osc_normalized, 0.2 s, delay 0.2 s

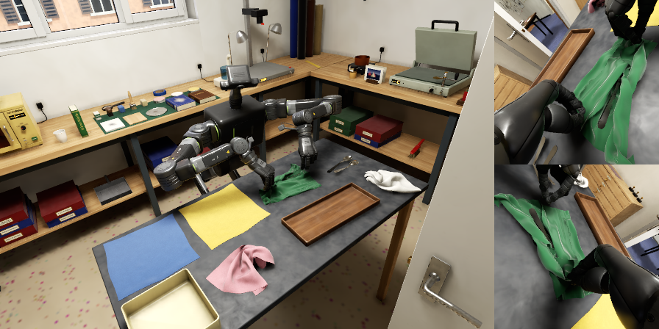R 435 -123 46, -1 -1 -100, 80 59 -1, 0, tips 13 47 124, 22 51 126, 4 47 126, -13 47 122, -28 49 109. L 458 84 60, 0 1 -100, -86 52 0, 0, tips 16 -43 123, 24 -53 125, 6 -51 125, -10 -41 60, -21 -40 55. Base. Camera 1252 -754 823, -70 46 -54, 59 80 -8

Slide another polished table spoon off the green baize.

[-0.002, -0.003, -0.002, 0.012, -0.002, 0.044, 1.00, 0.000, 0.000, 0.000, 0.000, 0.000, 0.000, 0.000, 0.000, 0.000, 0.000, 0.000, 0.000, 0.000, 0.000, 0.000, 0.041, -0.084, 0.003, 0.006, -0.001, -0.207, 1.00, 0.000, 0.000, 0.000, 0.000, 0.000, 0.000, 0.000, 0.000, 0.000, 0.000, 0.000, 0.000, 0.000, 0.000, 0.000, 0.000, 0.000, 0.000]
